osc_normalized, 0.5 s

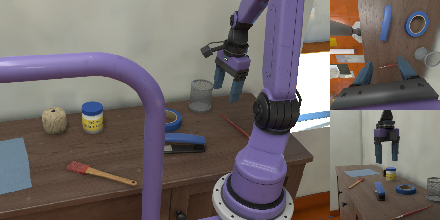R 393 -119 202, 3 5 -100, 98 20 4, 69. Camera -493 379 754, 80 -28 -53, -30 -95 5

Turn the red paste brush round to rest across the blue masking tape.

[-0.172, 0.792, -0.191, 0.107, -0.037, -0.331, -0.11]
